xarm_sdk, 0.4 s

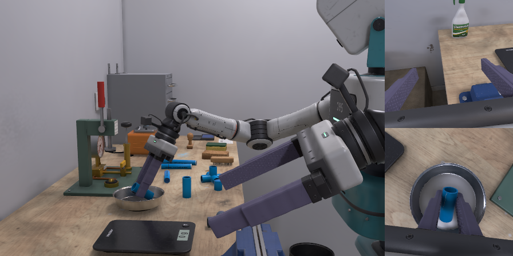R 658 -183 46, 42 24 -87, 49 -87 0, 27. L 407 427 237, 87 -12 -47, -7 -99 11, 128. Camera 409 953 418, 8 -98 -16, -100 -8 0
right.set_servo_cartesian([658.2, -183.3, 46.1, -179.7, -29.1, 29.2])
right.set_gripper_position(180)
left.set_servo_cartesian([407.2, 426.8, 237.1, 166.8, -61.1, 7.4])
left.set_gripper_position(850)

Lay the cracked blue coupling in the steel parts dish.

right.set_servo_cartesian([665.7, -178.4, 34.1, -179.7, -29.1, 29.2])
right.set_gripper_position(174)
left.set_servo_cartesian([407.2, 426.6, 237.2, 166.8, -61.1, 7.4])
